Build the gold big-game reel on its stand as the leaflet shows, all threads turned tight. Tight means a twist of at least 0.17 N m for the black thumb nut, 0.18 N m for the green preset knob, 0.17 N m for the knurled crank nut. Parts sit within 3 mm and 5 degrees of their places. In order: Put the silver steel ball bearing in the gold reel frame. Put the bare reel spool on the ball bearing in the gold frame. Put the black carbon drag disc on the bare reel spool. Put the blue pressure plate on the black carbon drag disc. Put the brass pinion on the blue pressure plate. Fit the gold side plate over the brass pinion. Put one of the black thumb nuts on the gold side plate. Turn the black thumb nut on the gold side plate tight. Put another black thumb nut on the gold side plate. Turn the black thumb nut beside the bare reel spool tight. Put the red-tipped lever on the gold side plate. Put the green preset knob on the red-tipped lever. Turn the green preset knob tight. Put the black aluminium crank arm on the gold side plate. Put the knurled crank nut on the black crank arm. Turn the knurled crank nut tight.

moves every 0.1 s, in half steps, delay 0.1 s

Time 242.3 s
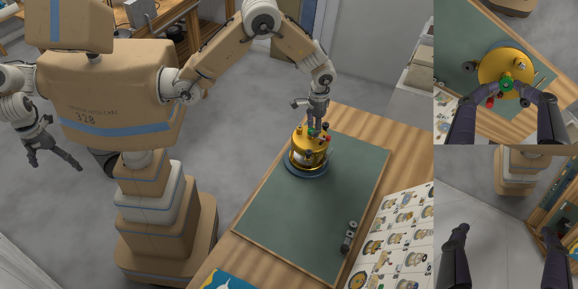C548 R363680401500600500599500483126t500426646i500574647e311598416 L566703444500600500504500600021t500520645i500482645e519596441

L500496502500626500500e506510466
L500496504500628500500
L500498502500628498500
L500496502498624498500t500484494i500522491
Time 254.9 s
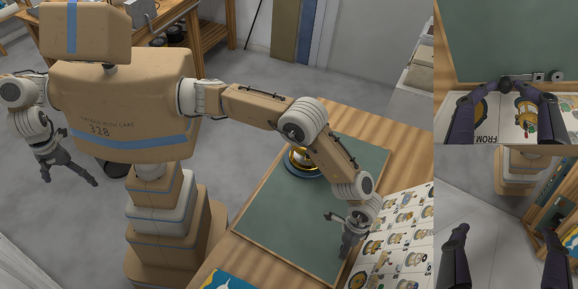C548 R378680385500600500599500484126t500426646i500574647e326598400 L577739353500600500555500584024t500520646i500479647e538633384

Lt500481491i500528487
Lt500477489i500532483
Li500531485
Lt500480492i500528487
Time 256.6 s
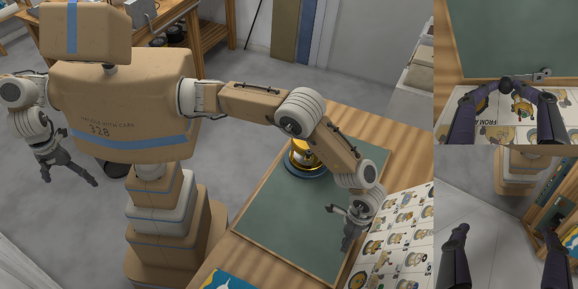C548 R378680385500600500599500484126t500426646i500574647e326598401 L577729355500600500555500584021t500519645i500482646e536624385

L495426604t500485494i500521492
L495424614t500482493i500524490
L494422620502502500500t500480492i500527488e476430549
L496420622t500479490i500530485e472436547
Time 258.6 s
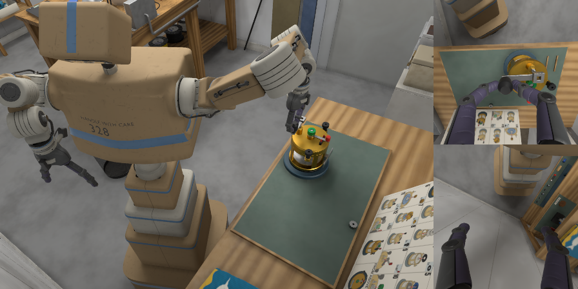C548 R378680385500600500599500484126t500426646i500574647e327598400 L547688436501600499556500583019t500518645i500482646e523601390

L498504504t500491497i500514495
L498502504
L498502504
hold
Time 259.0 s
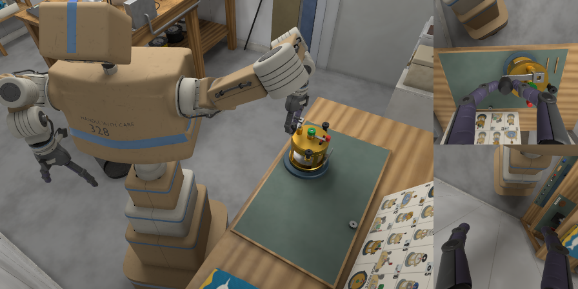C548 R378680385500600500599500484126t500426646i500574647e326598400 L547690436500600500556500583020t500519646i500481646e524601390

hold
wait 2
L498500504500502500500
L498502504500504498500
L498506502
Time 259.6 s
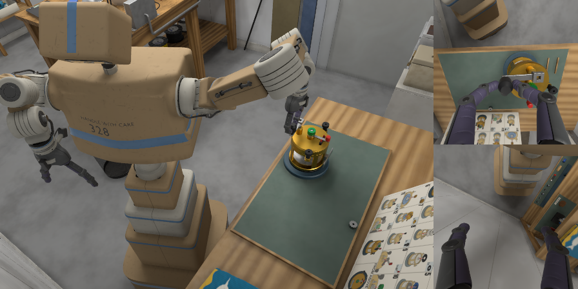C548 R378680385500600500599500484126t500426646i500574647e326598400 L547690436500600500557500582021t500519646i500481646e525602390

L500506502
L500508502
L498508504
L498508504
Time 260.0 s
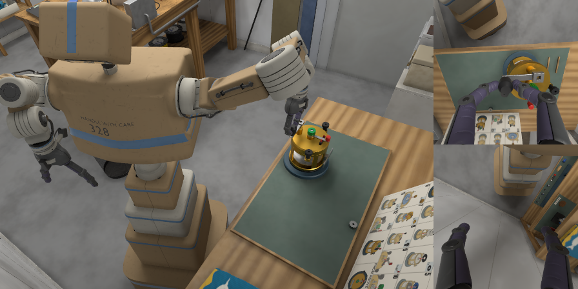C548 R378680385500600500599500484126t500426646i500574647e326598400 L547692436500600500557500582021t500519646i500481646e526602390

L498508502500500500500
L498508502
L498508502
L498508502
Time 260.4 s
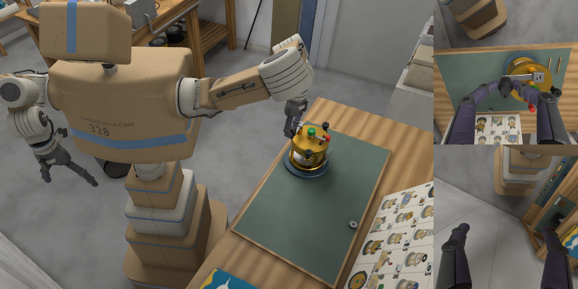C548 R378680385500600500599500484126t500426646i500574647e326598400 L547695436500600500557500582021t500519646i500481646e527604390

L498508502
L498508504
L498506504
hold
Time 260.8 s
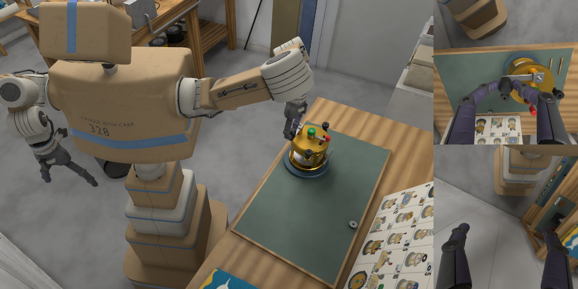C548 R378680385500600500599500484126t500426646i500574647e326598400 L547697436500600500557500582020t500519646i500481646e528605391

L498498502
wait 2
Lt500494498i500509498
Lt500499500i500502500
Lt500502500i500498500
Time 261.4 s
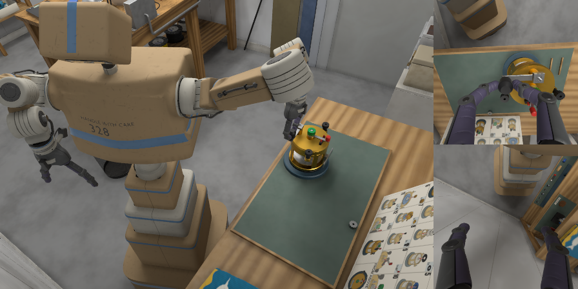C548 R378680385500600500599500484126t500426646i500574647e326598400 L547697436500600500557500582021t500519646i500481646e528605391

Lt500504500i500497500
Lt500504499i500496499
Lt500503500
hold
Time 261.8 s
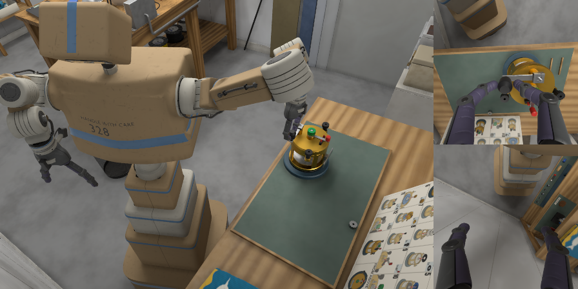C548 R378680385500600500599500484126t500426646i500574647e326598400 L547697436500600500557500582028t500522646i500478647e528605391

hold
hold
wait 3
L498476502t500504500i500496501
L500458500e480486491
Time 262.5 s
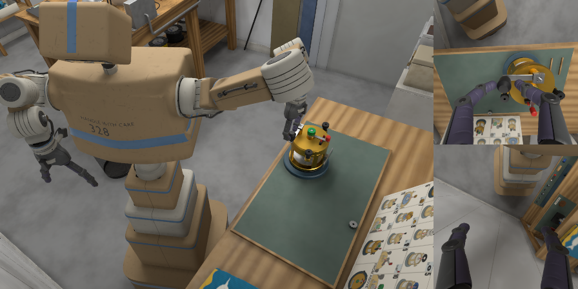C548 R378680385500600500599500484126t500426646i500574647e326598400 L547697436500600500557500582031t500524646i500476646e528605391

L509450488500498500500t500504500e473484487
L519456475500494500500t500501500i500501500e471486485
L532472455500490500500t500499500i500501500e471492481
L543494440498488500500t500499500e483504479
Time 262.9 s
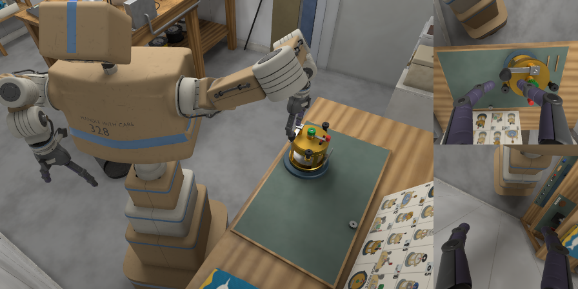C548 R378680385500600500599500484126t500426646i500574647e326598400 L549689434501600500556499583039t500528646i500473647e523602388

L551522430498488500500
L556542427498486500500
L558562423500484500500
L558572421498484498500
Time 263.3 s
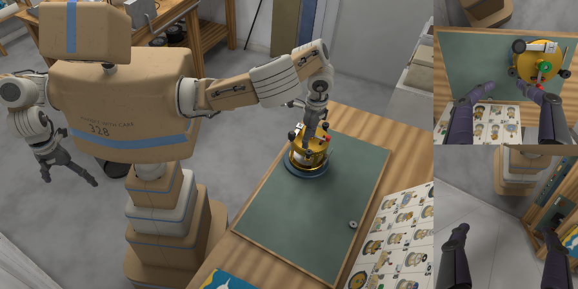C548 R379680385500600500599500484126t500426646i500574647e327598400 L559692420500600500548500588037t500527646i500474647e522604384

L558576419498484498500
L560578417498484498500e532550494
L562580419498484498500e538544506
L560580419498484498500e543538518
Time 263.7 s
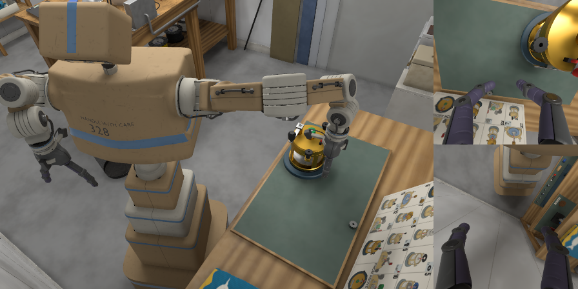C548 R378680385500600500599500484126t500426646i500574647e326598400 L571708402499600501538499592037t500527646i500474647e527612382

L560578417498484498500e549540528
L560576421498486496500e551556526
L556568427498486496500e547562526
L545558440498488496500e541562524
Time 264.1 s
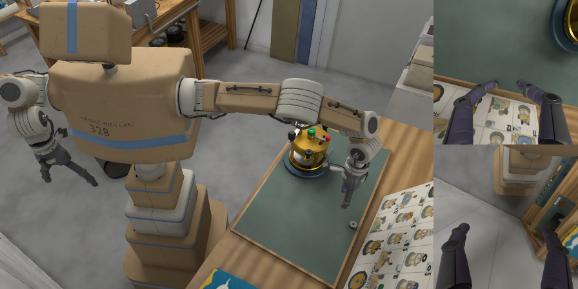C548 R378680385500600500599500484126t500426646i500574647e326598401 L583725385499600501528499596037t500527646i500474647e537622387

L530546461498490498500e533552524
L517536481e521538517
L506522492e514526511
L502512500e506512506
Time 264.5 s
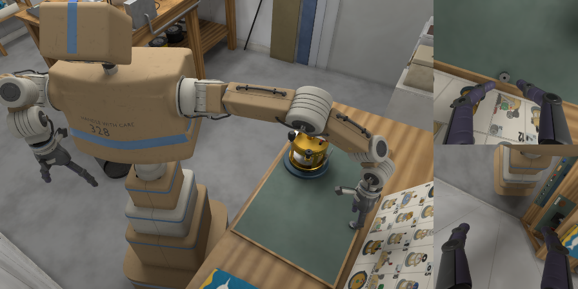C548 R379680385500600500599500484126t500426646i500574647e326598401 L591735376499600501522500598037t500527646i500474647e543632392

L498504504e504506504
L498502502e504506504
hold
hold
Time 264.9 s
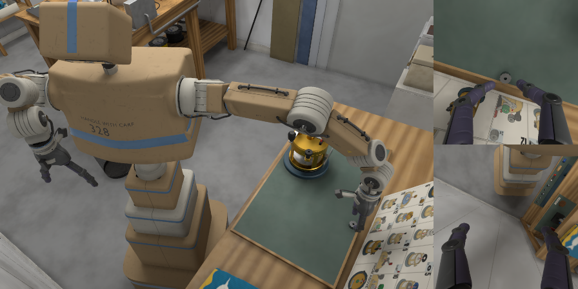C548 R378680385500600500599500484126t500426646i500574647e326598400 L591738375500600500522500598037t500527646i500474647e544633393

hold
L496510504
L496522502
L498528502e510526508
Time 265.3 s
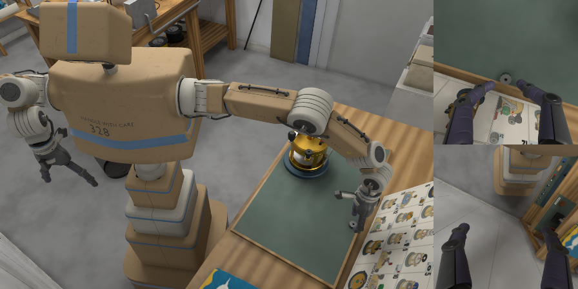C548 R378680385500600500599500484126t500426646i500574647e326598401 L591740375500600500522500598037t500527646i500474647e544634393

L500524502e508520510
L498514502
hold
hold
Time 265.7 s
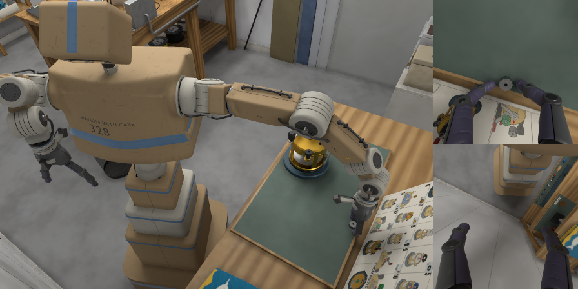C548 R379680385500600500599500484126t500426646i500574647e326598400 L591745375500600500522500598037t500527646i500474647e546638394

Lt500494500i500506500
L498496504t500498500i500502500
Lt500493498i500510497
Lt500495500i500505500
Lt500496500
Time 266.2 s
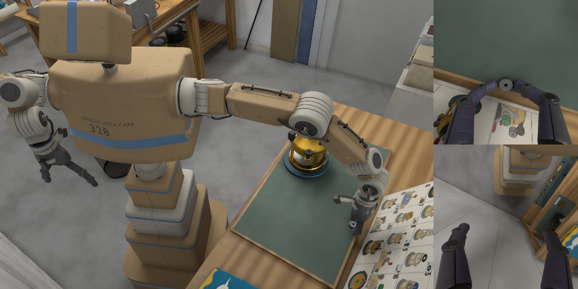C548 R378680385500600500599500484126t500426646i500574647e326598400 L591745375500600500522500598029t500523646i500478646e546638394

Lt500500501i500499501
Lt500497498i500507497
Lt500490496i500516493
Lt500485494i500522491
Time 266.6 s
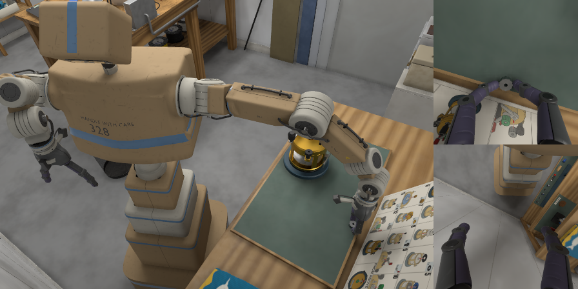C548 R378680385500600500599500484126t500426646i500574647e326598400 L591745375500600500522500598023t500520646i500481646e546638394

Lt500486495i500520492
Lt500485494i500520492
hold
hold
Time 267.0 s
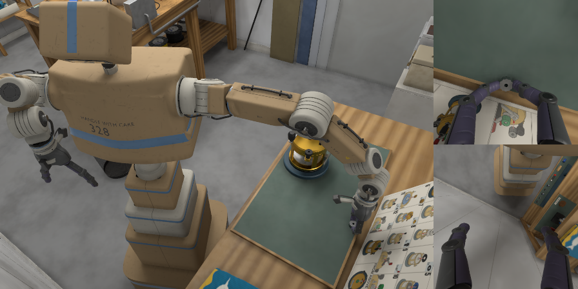C548 R378680385500600500599500484126t500426646i500574647e326598400 L591745375500600500522500598019t500519645i500483645e546638394

Lt500486495
hold
L498494502
hold
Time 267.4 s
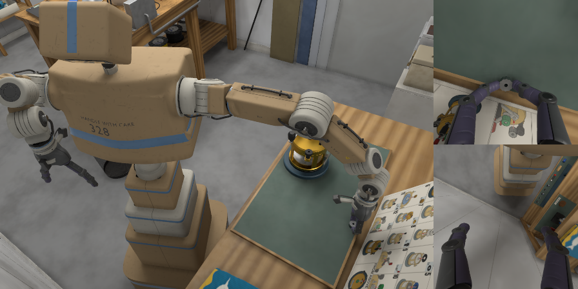C548 R378680385500600500599500484126t500426646i500574647e326598400 L591745375500600500522500598019t500518645i500483645e546638394

hold
hold
L496472504
L494450508500496500500
L487436523500484500500
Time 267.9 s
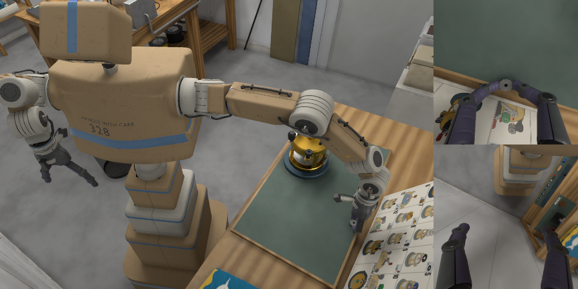C548 R379680385500600500599500484126t500426646i500574647e326598400 L591742375500600500522500598019t500518645i500483645e546636394

L478434545500470500500
L467430569500454500500
L458420588500440500500e474406533
L453414602500432500500e468406539
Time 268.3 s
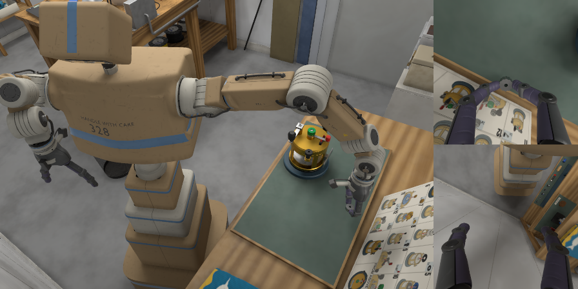C548 R379680385500600501599500484126t500426646i500574647e326598400 L586728385501600500497500600019t500518645i500483645e543621398

L453414604500430502500
L451414606502428502500
L451416604502428502500
L458430586502440502500
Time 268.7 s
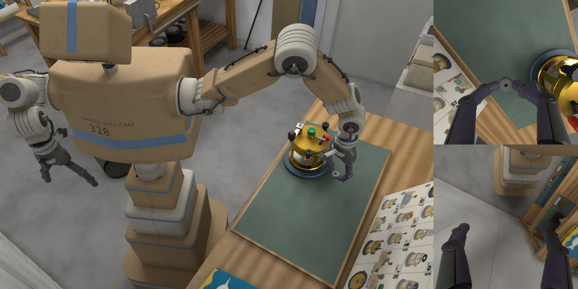C548 R378680386500600501599500484126t500426646i500574647e326598400 L577711406501600499449501586019t500518645i500483645e535601408

L467444571502452502500e465458530
L473454561502460502500e470472507
L471452565502456502500e472492453
L462442582500444502500e480510423
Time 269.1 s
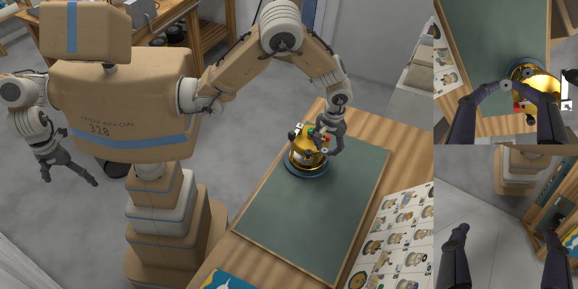C548 R379680385500600500599500484126t500426646i500574647e326598400 L570700420501600499423501564019t500518645i500483645e527591415

L455432596500434500500e487512441
L455438596500434500500e495502486
L458458590500440500500e501494514
L464488578500450502500e504490534
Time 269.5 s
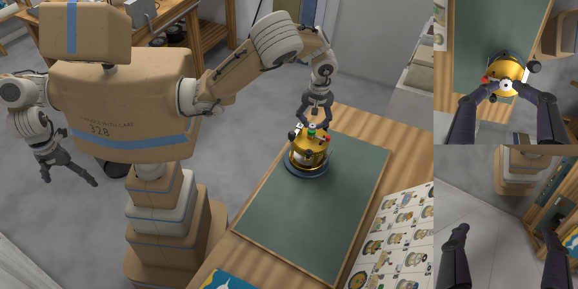C548 R378680385500600500599500484126t500426646i500574647e326598400 L562689438501600500403501525019t500518645i500483645e524591405

L469510567500458500500e506490546
L478528545500470500500e506492546
L487530525500482500500e506494538
L493522512502492502500e505498524
